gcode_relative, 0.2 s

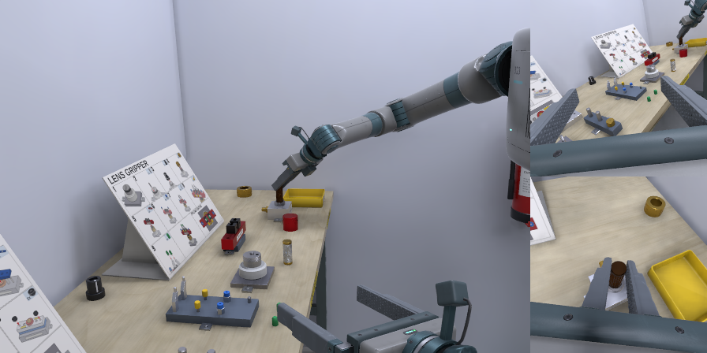R 673 -503 110, 57 -48 -66, -65 -76 0, 22. L 578 428 200, 56 -83 -7, -83 -55 -11, 128. Base. Camera 615 1040 551, 7 -96 -26, -100 -6 -5

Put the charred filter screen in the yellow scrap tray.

T1 G91 G1 X0.4 Y-0.2 Z10.4 A0.0 B0.0 C0.0 S0.2
